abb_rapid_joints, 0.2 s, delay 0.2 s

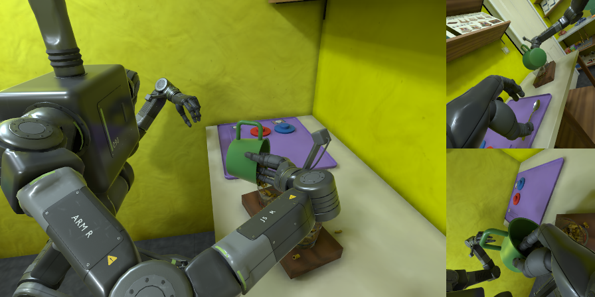R joints 63 40 -61 83 -42 74 -145, 418 -55 211, -78 62 3, 53 69 -50, 0, tips 16 38 124, 21 52 126, 5 49 124, -13 50 122, -28 59 109. L joints -20 18 65 133 110 -96 -49, 223 328 154, 38 -42 -82, -55 61 -57, 52, tips 15 -13 125, 24 -80 125, 6 -80 125, -10 -40 66, -21 -39 60. Torso joints 274. Base. Camera 364 -582 541, -3 87 -50, 100 -1 -8
T_ROB_R: MoveAbsJ [62.7,39.7,-61.3,83.3,-42.0,74.2,-144.5], vmax, fine, tool0;
T_ROB_R: g_MoveTo 0.0;
T_ROB_R: Set_thumb [15.7,38.2,124.2];
T_ROB_R: Set_index [21.4,52.2,125.7];
T_ROB_R: Set_middle [4.8,49.0,124.0];
T_ROB_R: Set_ring [-12.6,50.0,121.5];
T_ROB_R: Set_little [-27.8,59.0,108.5];
T_ROB_L: MoveAbsJ [-19.7,17.6,64.6,132.8,110.3,-96.4,-48.7], vmax, fine, tool0;
T_ROB_L: g_MoveTo 51.5;
T_ROB_L: Set_thumb [15.1,-13.3,124.6];
T_ROB_L: Set_index [23.6,-80.1,125.4];
T_ROB_L: Set_middle [5.9,-79.6,125.3];
T_ROB_L: Set_ring [-9.9,-40.0,65.9];
T_ROB_L: Set_little [-21.3,-38.9,59.9];
Set_torso [273.9];
Set_base [0.0,0.0,0.0];

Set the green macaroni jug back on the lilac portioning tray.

T_ROB_R: MoveAbsJ [62.3,39.7,-60.8,83.6,-42.0,74.1,-144.3], vmax, fine, tool0;
T_ROB_R: g_MoveTo 0.2;
T_ROB_R: Set_thumb [17.3,67.2,110.8];
T_ROB_R: Set_index [19.0,29.9,114.1];
T_ROB_R: Set_middle [4.9,46.1,122.5];
T_ROB_R: Set_ring [-12.0,46.7,120.3];
T_ROB_R: Set_little [-27.7,59.0,108.5];
T_ROB_L: MoveAbsJ [-19.7,17.6,64.6,132.8,110.3,-96.3,-48.6], vmax, fine, tool0;
T_ROB_L: g_MoveTo 51.6;
T_ROB_L: Set_thumb [15.2,-13.1,124.6];
T_ROB_L: Set_index [23.7,-79.6,125.5];
T_ROB_L: Set_middle [5.8,-79.8,125.3];
T_ROB_L: Set_ring [-9.2,-40.1,66.0];
T_ROB_L: Set_little [-20.5,-38.9,60.0];
Set_base [-0.2,0.0,0.0];
